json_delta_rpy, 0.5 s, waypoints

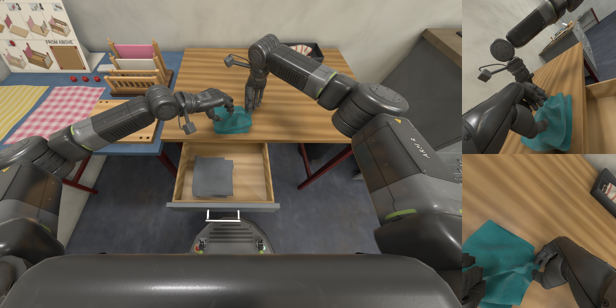R 594 -73 823, -47 3 -88, 88 0 -47, 12, tips 15 33 124, 21 60 125, 4 60 125, -12 61 122, -27 63 109. L 517 22 868, 24 -36 -90, -46 78 -43, 26, tips 15 -26 124, 21 -68 125, 4 -67 125, -13 -68 122, -28 -70 109. Base. Head 0 54. Camera 119 1 1288, 49 0 -87, 0 -100 0

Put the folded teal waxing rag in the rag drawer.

{"right": {"position": {"x": 0.0, "y": -0.1, "z": -2.4}, "rotation": {"roll": -0.1, "pitch": 0.1, "yaw": 0.0}, "grip": 0.16, "thumb": {"thumb_x": 0.1, "thumb_y": -0.2, "thumb_z": 0.0}, "index": {"index_x": 0.1, "index_y": 7.9, "index_z": 2.0}, "middle": {"middle_x": -0.1, "middle_y": 0.5, "middle_z": -0.2}, "ring": {"ring_x": 0.0, "ring_y": 0.1, "ring_z": 0.1}, "little": {"little_x": -0.1, "little_y": 0.2, "little_z": 0.0}}, "left": {"position": {"x": 4.6, "y": -12.3, "z": -0.8}, "rotation": {"roll": -0.8, "pitch": 0.1, "yaw": 4.4}, "grip": 0.15, "thumb": {"thumb_x": 0.1, "thumb_y": -6.7, "thumb_z": 0.0}, "index": {"index_x": 0.0, "index_y": 6.9, "index_z": 0.1}, "middle": {"middle_x": 0.0, "middle_y": 6.9, "middle_z": 0.1}, "ring": {"ring_x": 0.0, "ring_y": 10.4, "ring_z": 0.1}, "little": {"little_x": -0.2, "little_y": 7.7, "little_z": 0.1}}, "base": {"forward": -0.5, "left": 0.1, "turn_left": 0.0}}
